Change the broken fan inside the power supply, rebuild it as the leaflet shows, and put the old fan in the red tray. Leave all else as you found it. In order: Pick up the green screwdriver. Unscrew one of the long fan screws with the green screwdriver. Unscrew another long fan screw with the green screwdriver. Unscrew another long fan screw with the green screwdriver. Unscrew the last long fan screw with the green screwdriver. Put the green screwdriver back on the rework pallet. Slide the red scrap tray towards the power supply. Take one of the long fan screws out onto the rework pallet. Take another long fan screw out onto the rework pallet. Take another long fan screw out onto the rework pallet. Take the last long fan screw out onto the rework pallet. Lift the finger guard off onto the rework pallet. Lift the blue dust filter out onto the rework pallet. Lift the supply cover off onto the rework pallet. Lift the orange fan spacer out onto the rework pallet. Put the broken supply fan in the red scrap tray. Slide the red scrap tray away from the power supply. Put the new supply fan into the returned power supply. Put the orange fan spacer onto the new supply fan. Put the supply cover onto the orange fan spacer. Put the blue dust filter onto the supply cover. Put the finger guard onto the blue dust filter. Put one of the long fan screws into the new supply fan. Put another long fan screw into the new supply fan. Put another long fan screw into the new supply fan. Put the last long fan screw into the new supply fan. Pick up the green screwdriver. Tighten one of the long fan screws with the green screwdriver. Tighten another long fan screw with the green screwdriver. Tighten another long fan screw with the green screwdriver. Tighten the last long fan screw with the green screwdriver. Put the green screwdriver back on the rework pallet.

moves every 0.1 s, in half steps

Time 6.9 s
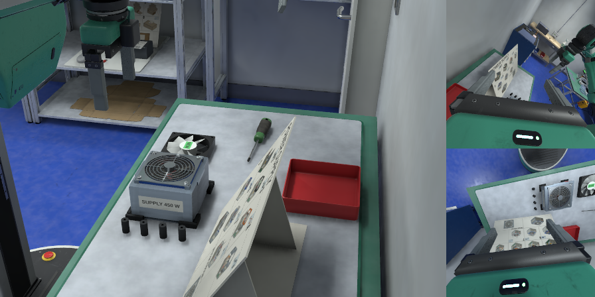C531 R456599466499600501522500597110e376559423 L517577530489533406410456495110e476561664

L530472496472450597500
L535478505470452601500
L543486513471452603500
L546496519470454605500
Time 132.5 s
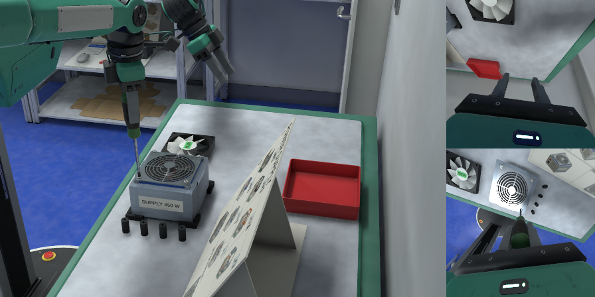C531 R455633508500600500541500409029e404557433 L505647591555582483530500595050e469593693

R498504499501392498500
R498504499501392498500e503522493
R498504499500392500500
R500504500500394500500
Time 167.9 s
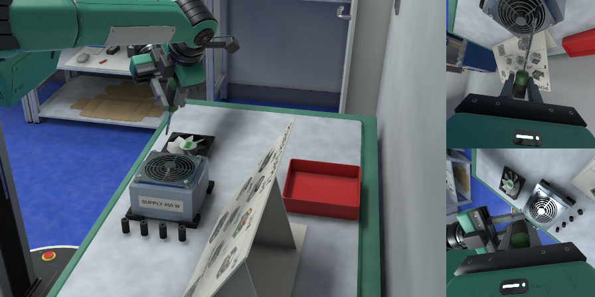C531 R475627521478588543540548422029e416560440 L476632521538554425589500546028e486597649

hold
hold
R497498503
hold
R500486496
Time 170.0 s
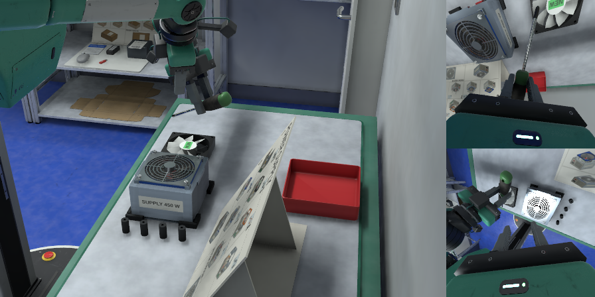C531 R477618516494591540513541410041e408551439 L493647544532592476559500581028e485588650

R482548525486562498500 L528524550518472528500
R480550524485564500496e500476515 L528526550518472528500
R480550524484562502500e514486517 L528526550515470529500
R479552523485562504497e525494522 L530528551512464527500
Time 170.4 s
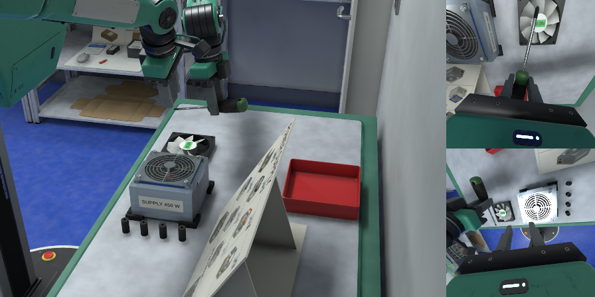C531 R474630521509596528469530410034e407546442 L499653555514599493539501592028e485590651

R479550523486564507500e534506522 L533530552509454524500
R478550525488564508496e541502530 L533532552505446518500
R476550524488564508500e546498538 L536536551502436514500
R474548523489562510497e549502542 L541540556500426509500
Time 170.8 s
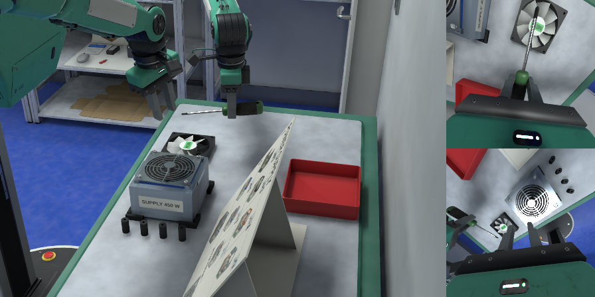C531 R469642526513598513428518433027e415545449 L508661566502600500495500600028e485595656

R473548525490562513500 L543544557500418504500
R473550525492564514496 L546548558500412500500
R471550524493564515500 L546548558501408498500e491522529
R471550524496560514497 L546548558501406498500e492524523
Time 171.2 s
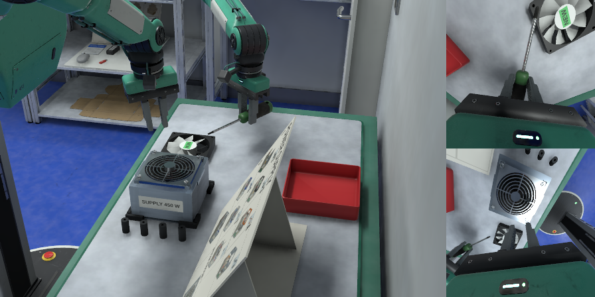C531 R463653532506600502404506473020e426544461 L518673579500600501432500574028e483600663

R473552521498556514500 L547546556501406498500e491528520
R480550515500540511500 L540552549501420498500e495524511
R490550507500520504500 L526560534501444498500e497530503
R497532501 L514554517501470498500
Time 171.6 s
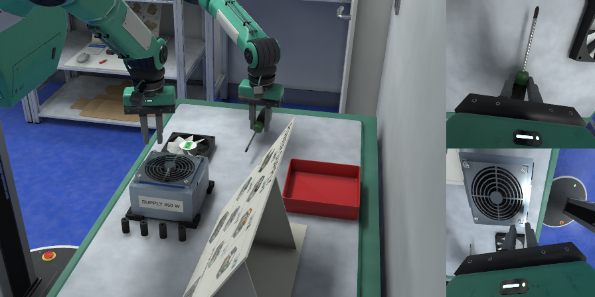C531 R461664535500600500400500497020e434547469 L527685588500600501404500530028e481606667

R496512498 L504548506
L496538500
L496524498
R497498501 L498510499
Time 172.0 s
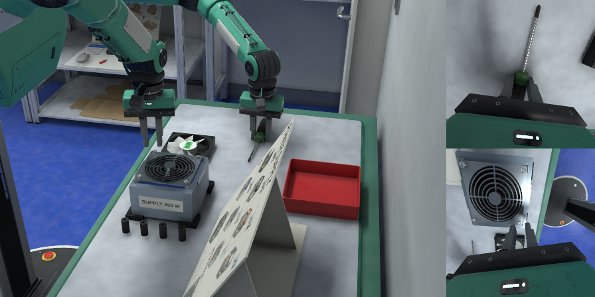C531 R460665534500600500400500497020e435548470 L527692589500600501404500527028e481611666

L498502499500500500500
hold
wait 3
R499500497
hold
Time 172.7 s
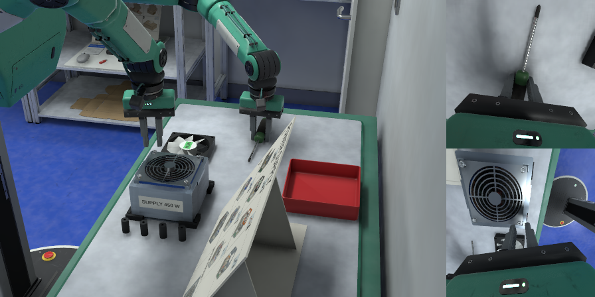C531 R460665534500600500400500497020e435548470 L527692589500600501404500527028e481611666

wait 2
L498498499
hold
R498498499
hold
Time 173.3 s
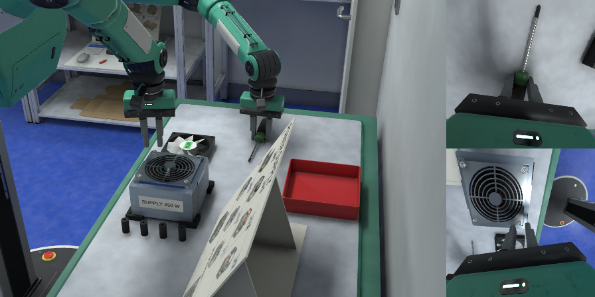C531 R460665534500600500400500497020e435548469 L527692589500600501404500527028e481611666

L498498499500500500522
hold
hold
hold
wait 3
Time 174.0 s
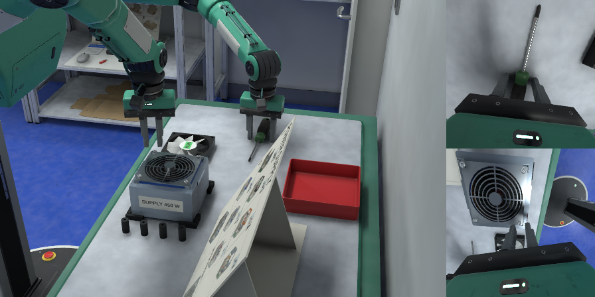C531 R460665534500600500400500497020e435548469 L527692589500600501404500527050e481611666

L496484500
L496462500
L498440499
L499430497500502500497
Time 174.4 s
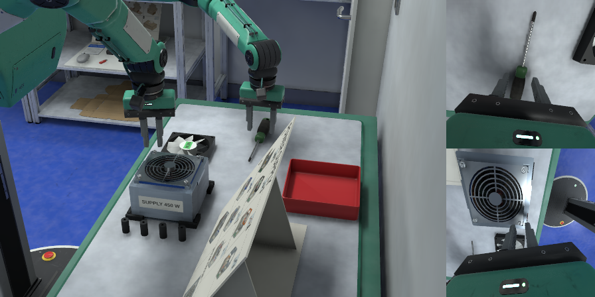C531 R460665534500600500400500497020e435548469 L527685589500600501404500527050e481608667

L510438483503518499497
L524456462506540496497e519472447
L534474445509556495500
L542482436510564493497
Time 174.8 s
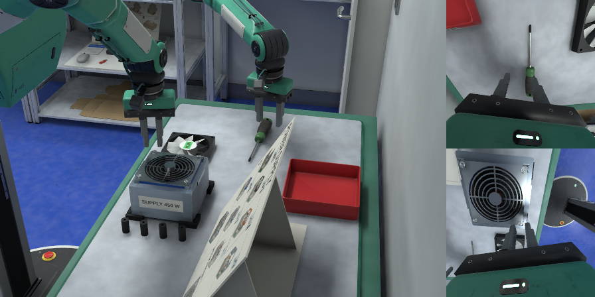C531 R460665534500600500400500497020e435548469 L533675580504600505418500557043e484602659

L544486432510570493500
L544488432509570491500
L544488432507570490500e508498420
L545488430505570489495e503498425
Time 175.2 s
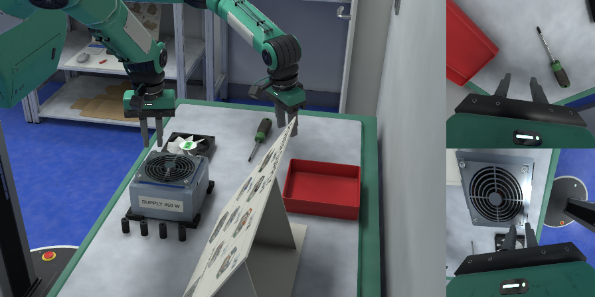C531 R460665534500600500400500497020e435548469 L543673564513599507459499591038e486602641

L545488430503570488500e500500428
L545488430501570487500e497502433
L543494434499566487500e495508438
L538502440499560488500
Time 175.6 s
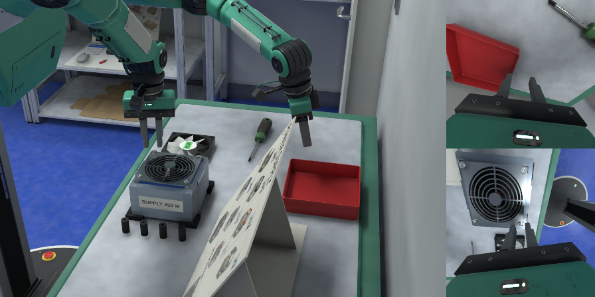C531 R460665534500600500400500497020e435548470 L553671549523597498509500600038e486602627

L524514461499540493500
L507532484498518495497
L501528498499504497497
hold
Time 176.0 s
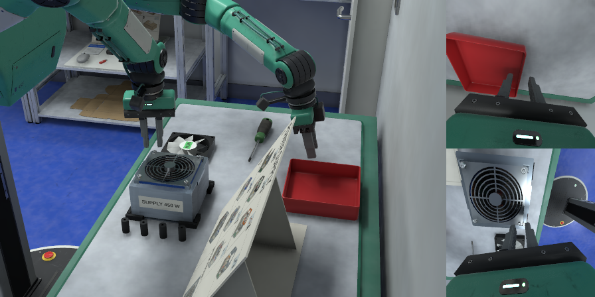C531 R460665534500600500400500497020e435547470 L555676545525597495522500597035e485606621

hold
L496498500
hold
hold
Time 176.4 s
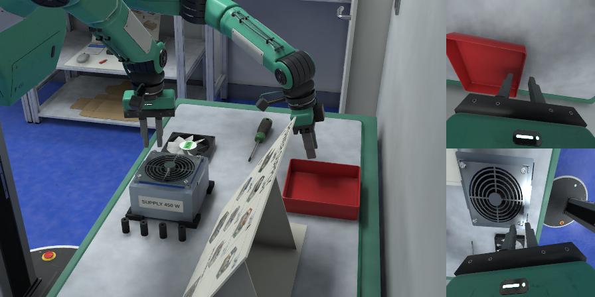C531 R460665534500600500400500497020e435547470 L555677545525597495522500598035e485606621

L497512503
L494526504
L492534503
L494532504
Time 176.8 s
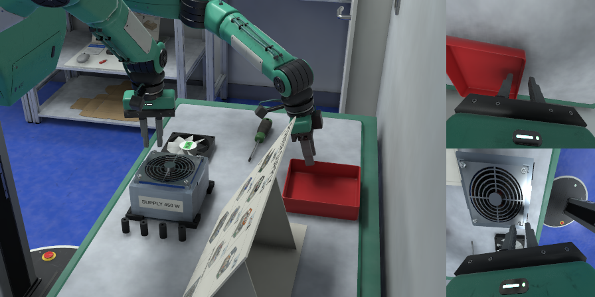C531 R460665534500600500400500497020e435547470 L555682545525597495522500598035e485609621

L497528503
L497524501498500499500
L496514500
hold
